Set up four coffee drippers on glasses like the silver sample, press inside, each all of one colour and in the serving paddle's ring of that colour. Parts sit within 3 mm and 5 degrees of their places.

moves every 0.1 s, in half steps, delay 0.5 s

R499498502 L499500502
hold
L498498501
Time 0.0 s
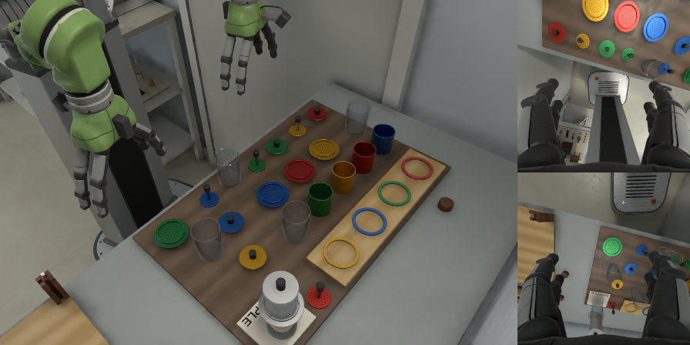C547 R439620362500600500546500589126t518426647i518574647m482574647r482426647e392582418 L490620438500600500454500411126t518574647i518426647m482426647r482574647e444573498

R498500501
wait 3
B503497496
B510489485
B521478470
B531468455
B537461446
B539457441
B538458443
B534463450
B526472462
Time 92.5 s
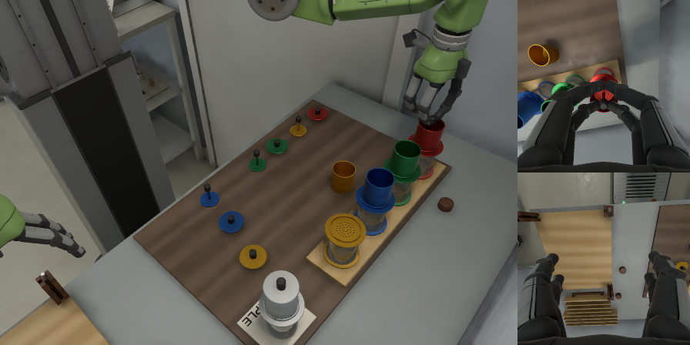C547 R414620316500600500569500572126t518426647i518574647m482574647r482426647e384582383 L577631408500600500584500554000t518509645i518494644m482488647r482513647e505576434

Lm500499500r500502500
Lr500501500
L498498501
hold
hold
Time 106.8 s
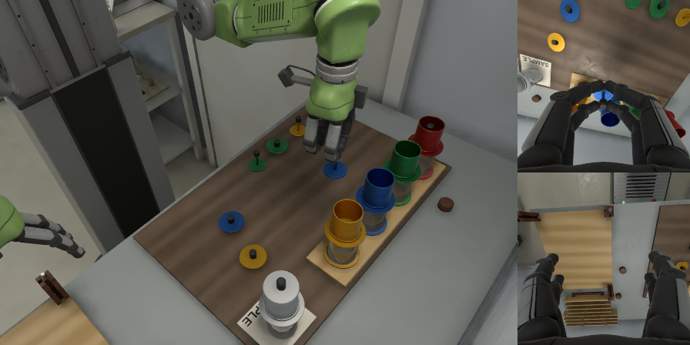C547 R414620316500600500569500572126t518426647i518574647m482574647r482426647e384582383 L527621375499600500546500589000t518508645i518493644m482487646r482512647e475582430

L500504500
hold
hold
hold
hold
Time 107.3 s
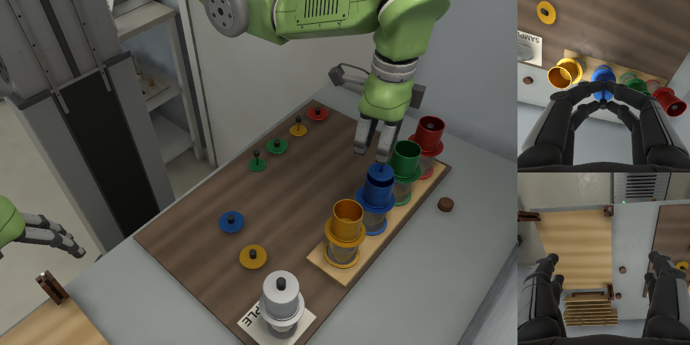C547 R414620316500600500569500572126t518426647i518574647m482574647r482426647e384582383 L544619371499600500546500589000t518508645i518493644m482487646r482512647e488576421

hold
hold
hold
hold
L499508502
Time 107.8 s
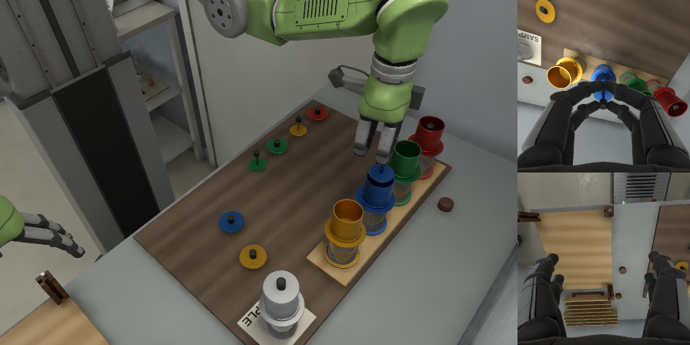C547 R414620316500600500569500572126t518426647i518574647m482574647r482426647e384582383 L544620371500600500546500589000t518508645i518493644m482487646r482512647e488577421

L499516504
L499520504
L499524502
L498538501
L498548501
L498540501
L499524502
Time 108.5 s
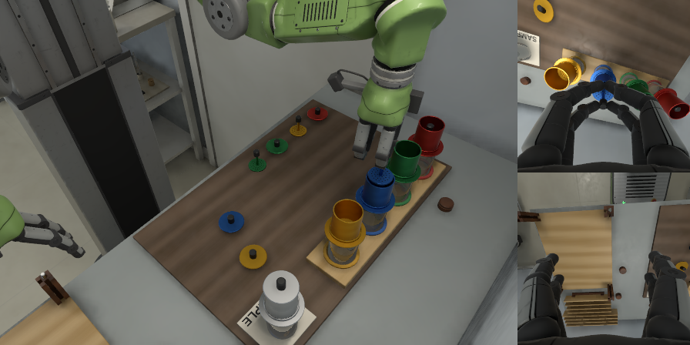C547 R414620316500600500569500572126t518426647i518574647m482574647r482426647e384582383 L544622372500600500546500589000t518508645i518493644m482487646r482512647e488577421

Lt500502501i500499501m500506498r500494498
L499500502t500505501i500494502m500501499r500500499
Lt500507502i500491503m500498500r500503500
Lt500506501i500492502m500497500r500503500
Lr500503500
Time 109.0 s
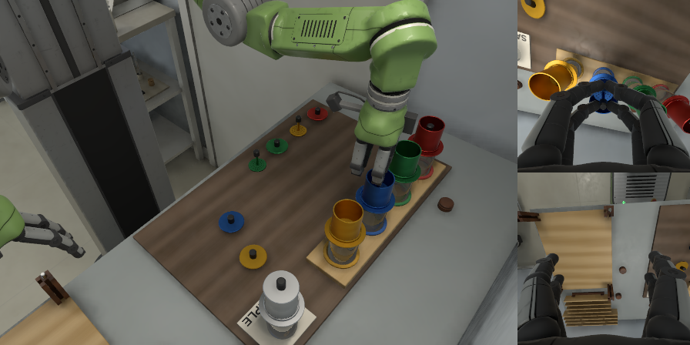C547 R414620316500600500569500572126t518426647i518574647m482574647r482426647e384582383 L544632371500600500546500589000t518508645i518493644m482487646r482512647e487581422

Lr500501500
hold
hold
hold
hold
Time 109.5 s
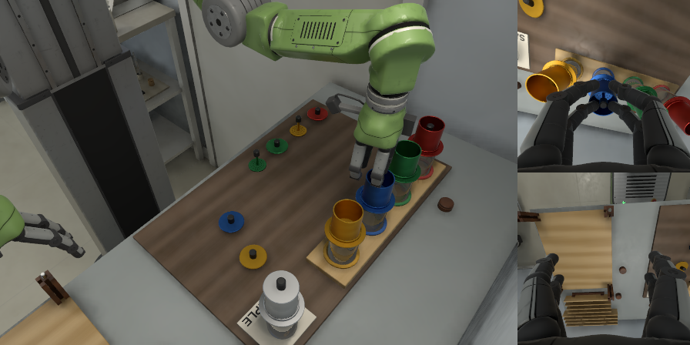C547 R414620316500600500569500572126t518426647i518574647m482574647r482426647e384582383 L544633372500600500546500589012t518514646i518486646m482485646r482515647e487582422

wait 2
L497480503
L492464507t500503500i500497500m500498500r500502500
L471460523
L448470542i500498500m500498500r500502500
L429496556
L420522563r500501500
L417540566
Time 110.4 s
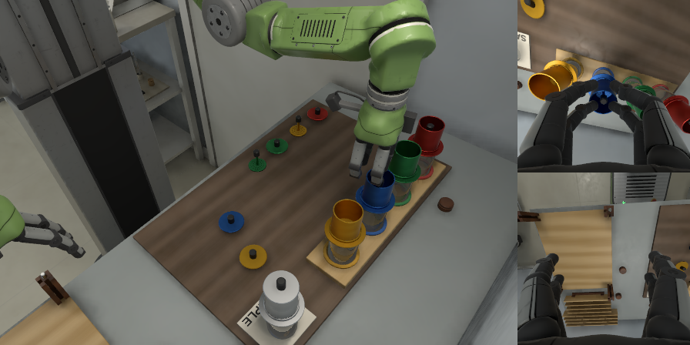C547 R414620316500600500569500572126t518426647i518574647m482574647r482426647e384582383 L544630372500600500546500589016t518516646i518484647m482484647r482516647e487581423

L419544565
L421546565
L423546564
L420546563
L420544563
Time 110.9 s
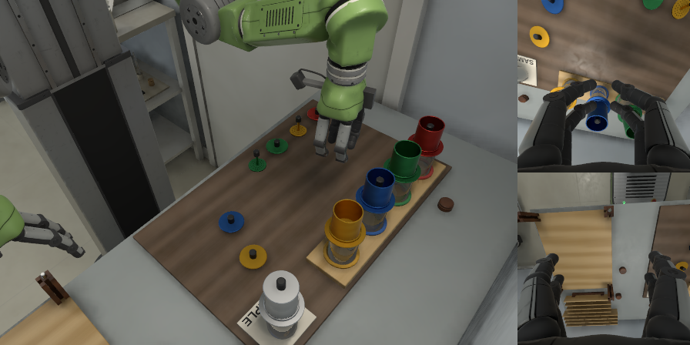C547 R414620316500600500569500572126t518426647i518574647m482574647r482426647e384582383 L528629384501600499546500589021t518519646i518482647m482482647r482518647e475586433

L420544563
L422544562
L429542558
L438540551
L456534536
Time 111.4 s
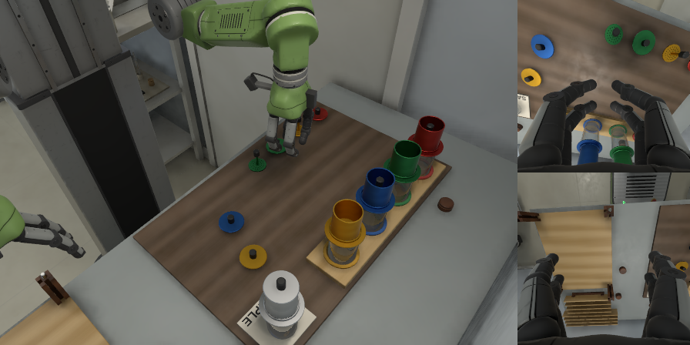C547 R414620316500600500569500572126t518426647i518574647m482574647r482426647e385582383 L510639399501600500546500589021t518519646i518482647m482482647r482518647e455593451

L473524520
L490514509
L497506503
hold
hold
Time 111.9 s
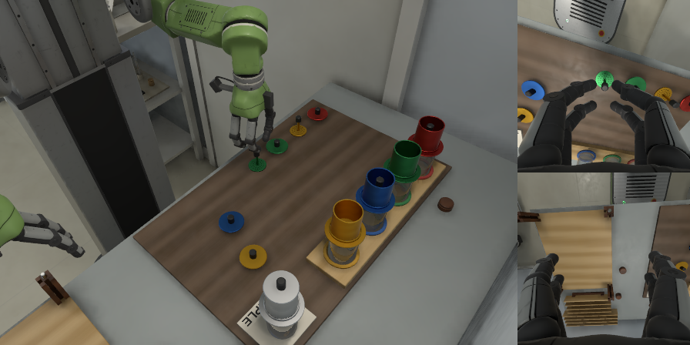C547 R414620316500600500569500572126t518426647i518574647m482574647r482426647e384582383 L489652415500600500546500589021t518519646i518482647m482482647r482518647e437592469

hold
L502512499
L501524498t500498500i500503500m500503500r500497500
L502524499t500496500i500505500m500505500r500495500
L500516500t500496500i500505500
L500508500t500496500i500505500m500505500r500495500
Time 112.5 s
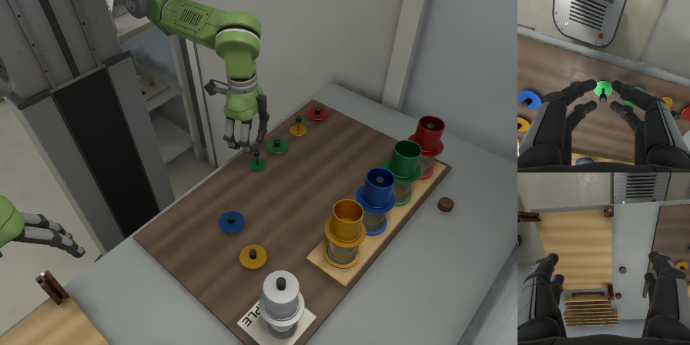C547 R414620316500600500569500572126t518426647i518574647m482574647r482426647e384582383 L487654417500600500546500589021t518519646i518482647m482482647r482518647e434591473

Lt500496500i500505500m500505500r500495500
Lt500496500m500501500r500499500
Lt500499500i500502499m500503499r500497499
Lt500497498i500506497m500508496r500492496
Lt500497498i500506497m500509496r500490496
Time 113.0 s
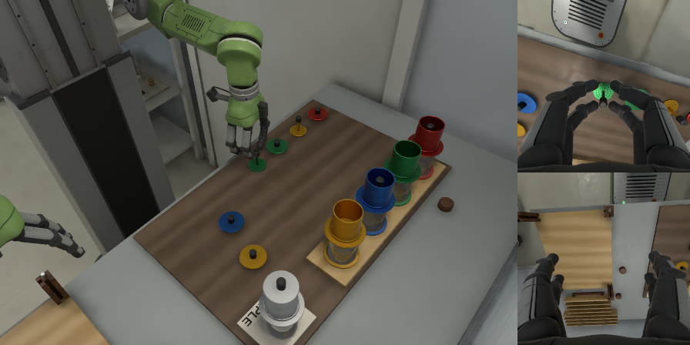C547 R414620316500600500569500572126t518426647i518574647m482574647r482426647e384582383 L487659417500600500546500589014t518515646i518485647m482485647r482515647e434592472

hold
L500502500
hold
hold
hold
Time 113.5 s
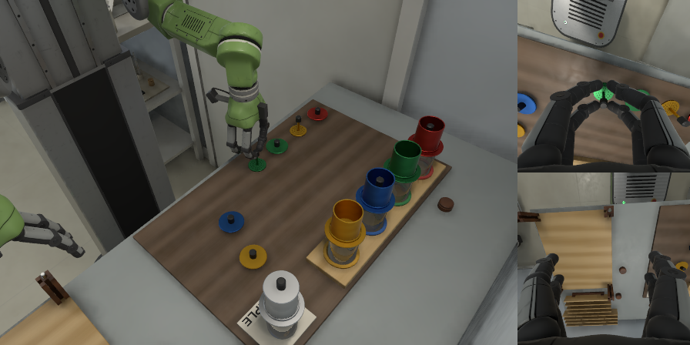C547 R414620316500600500569500572126t518426647i518574647m482574647r482426647e384582383 L487659417500600500546500589002t518510645i518492645m482487647r482513647e434592472

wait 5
L504484499
L512464497
L528446490
L549436482
L568436474
L581442470
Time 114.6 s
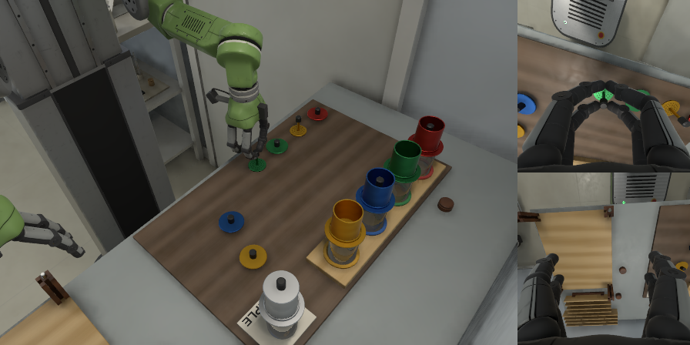C547 R414620316500600500569500572126t518426647i518574647m482574647r482426647e384582383 L487659417500600500546500589000t518509645i518494644m482488646r482513646e434592472

L587450469
L589452468
L589452468
L589452468
L587452469
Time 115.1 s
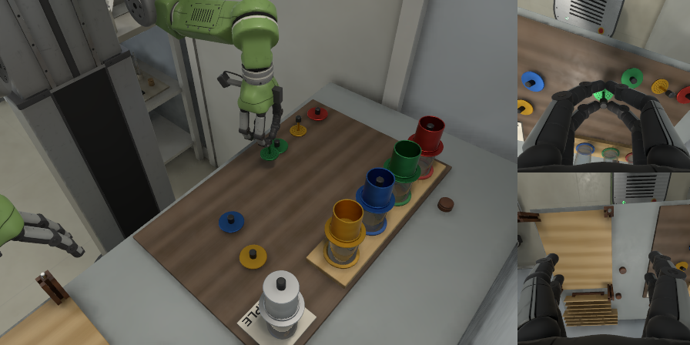C547 R414620316500600500569500572126t518426647i518574647m482574647r482426647e384582383 L497646413500600500546500589000t518509645i518494644m482488646r482513646e440593464

L587452469
L587452469
L587452469
L587452469
L587456469
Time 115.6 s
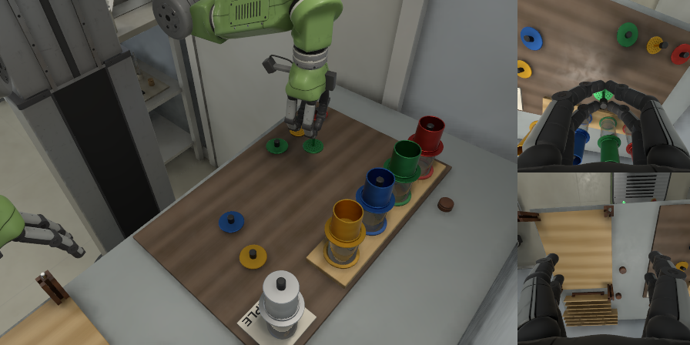C547 R414620316500600500569500572126t518426647i518574647m482574647r482426647e384582383 L518634405500600500546500589000t518509645i518494644m482488646r482513646e460591447

L583468470
L573484473
L547504482
L521516492
L504516499
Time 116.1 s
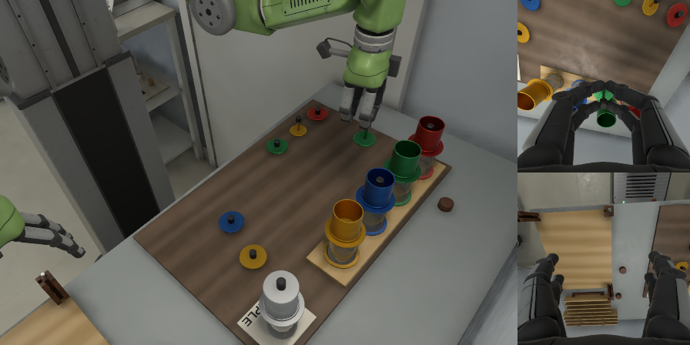C547 R414620316500600500569500572126t518426647i518574647m482574647r482426647e384582383 L542622396499600500546500589000t518509645i518494644m482488646r482513646e482581434

hold
hold
hold
hold
hold
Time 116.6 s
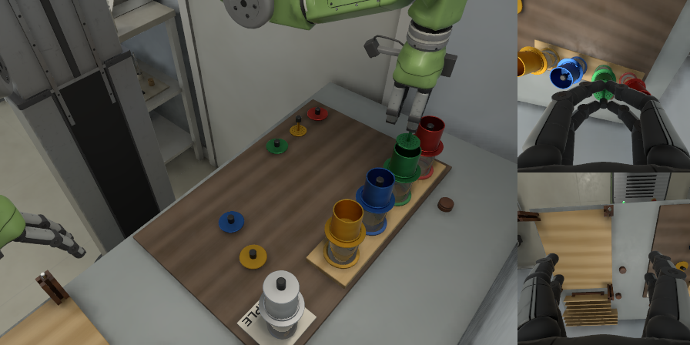C547 R414620316500600500569500572126t518426647i518574647m482574647r482426647e384582383 L560619389499600500546500589000t518509645i518494644m482488646r482513646e496575427

hold
hold
hold
hold
L498508501
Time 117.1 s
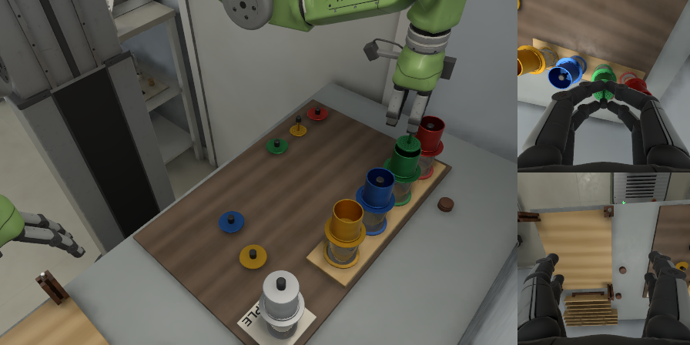C547 R414620316500600500569500572126t518426647i518574647m482574647r482426647e384582383 L560620389500600500546500589000t518509645i518494644m482488646r482513646e496576427

L498516501
L498520501
L498524501
L498538501
L499550502
L499540502
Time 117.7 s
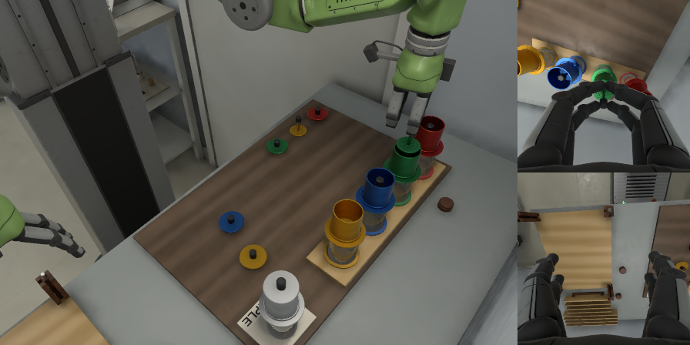C547 R414620316500600500569500572126t518426647i518574647m482574647r482426647e384582383 L560621389500600500546500589000t518509645i518494644m482488646r482513646e496576427

L496524501r500492497
Lt500501500i500499500m500505498r500494498
Lt500505501i500494501m500500499r500499499
Lt500507502i500490502m500497500r500503500
Lm500497500
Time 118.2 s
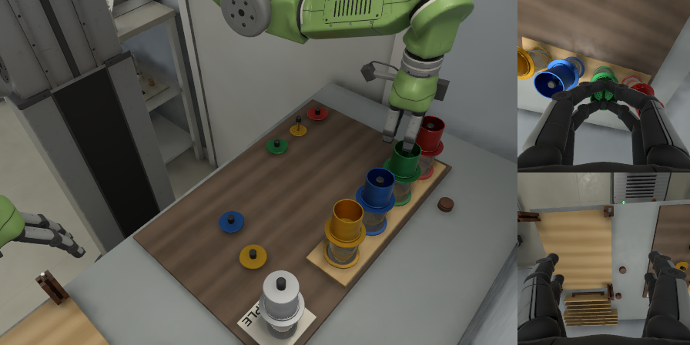C547 R414620316500600500569500572126t518426647i518574647m482574647r482426647e384582383 L560631389500600500546500589000t518509645i518494644m482488646r482513646e495580428

Lr500503500
Li500497501
Lr500501500
hold
hold
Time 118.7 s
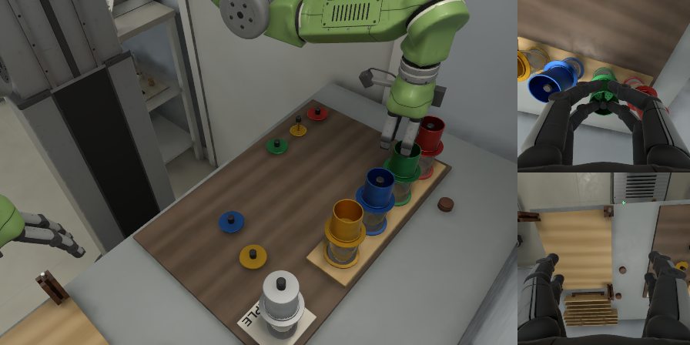C547 R414620316500600500569500572126t518426647i518574647m482574647r482426647e384582383 L560633389500600500546500589010t518514646i518488645m482485646r482514646e494581428

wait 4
L497480503
L492462509t500503500i500497500m500497500r500502500
L475458530
L455470553t500502500
L441498571
L435524579
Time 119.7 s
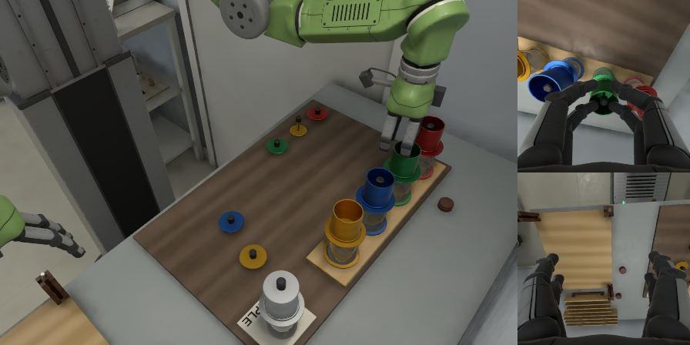C547 R414620316500600500569500572126t518426647i518574647m482574647r482426647e384582383 L560633389500600500546500589016t518516647i518484647m482484646r482516646e494581428

L432540582e423528551
L433544580
L433544580
L435544579
L433544580
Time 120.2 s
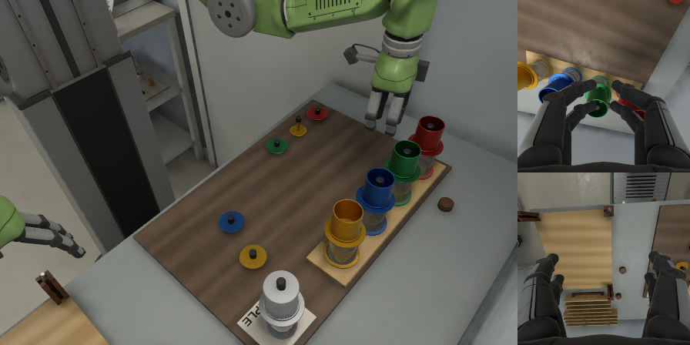C547 R414620316500600500569500572126t518426647i518574647m482574647r482426647e384582383 L554625396501600500546500589021t518519647i518482647m482482646r482518646e486583434

L433544578
L435544577
L435544577
L439542572
L447540563
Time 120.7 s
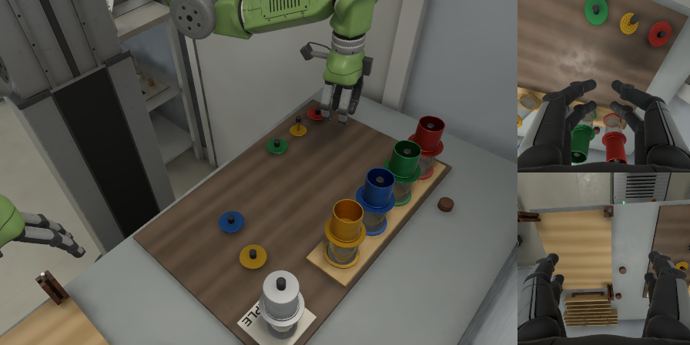C547 R414620316500600500569500572126t518426647i518574647m482574647r482426647e384582383 L535637419501600499546500589021t518519647i518481647m482481646r482518646e465591448

L463534544
L478524525
L491514511
hold
hold
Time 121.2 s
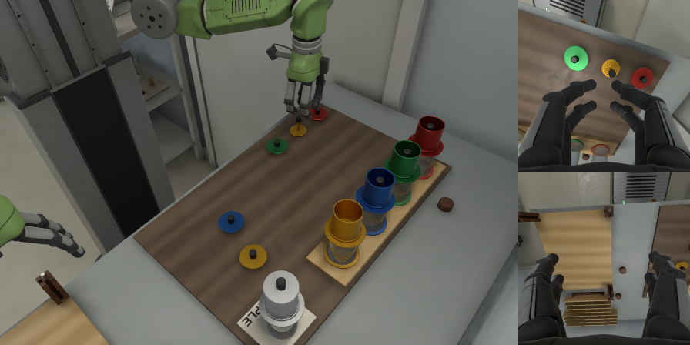C547 R414620316500600500569500572126t518426647i518574647m482574647r482426647e384582383 L520647438500600499546501589021t518518647i518481647m482481646r482518646e443593454

hold
hold
hold
L500512500
L500524500t500497500i500503500m500502500r500498500
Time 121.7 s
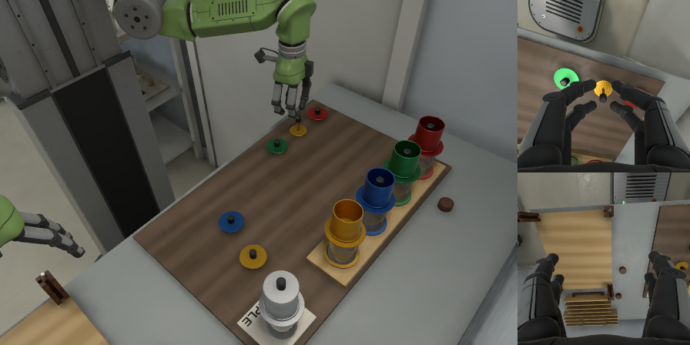C547 R414620316500600500569500572126t518426647i518574647m482574647r482426647e384582383 L513654446500600500546500589021t518518647i518481647m482481646r482518646e436592454

L498524501t500495500i500505500m500504500r500495500
L498518501t500495500m500504500
Lt500495500i500505500m500504500r500495500
Lt500495500i500505500m500504500r500495500
Lm500504500
Lt500499499i500502499m500503499r500497499
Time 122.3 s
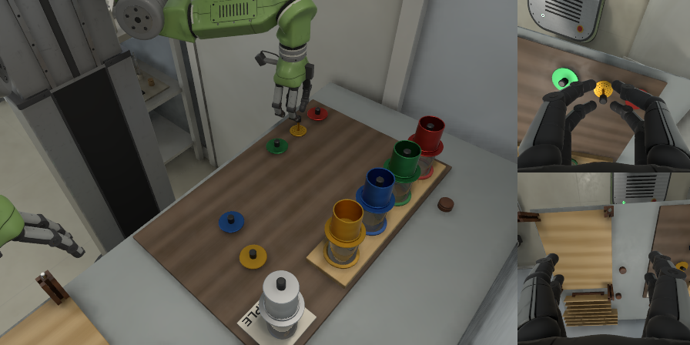C547 R414620316500600500569500572126t518426647i518574647m482574647r482426647e384582383 L513657446500600500546500589021t518518647i518482647m482481646r482518646e437593454

L498498501t500497498i500506497m500507497r500492497
L499484498t500497498i500506497m500508496r500492496
L502464493m500508497
L504444472
L506436448
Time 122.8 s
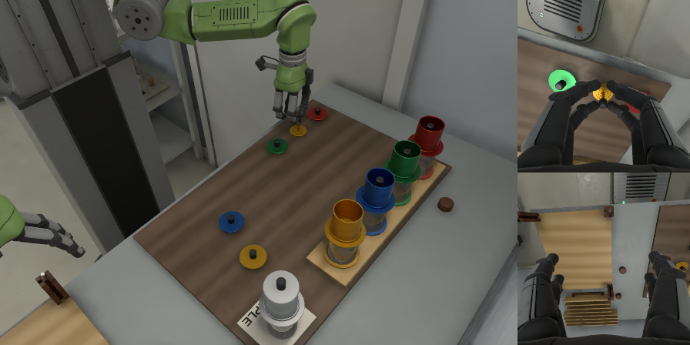C547 R414620316500600500569500572126t518426647i518574647m482574647r482426647e384582383 L513659446500600500546500589005t518510647i518489647m482486647r482513647e436593454

L512438426
L514446413
L516454404
L515460402
L517462399
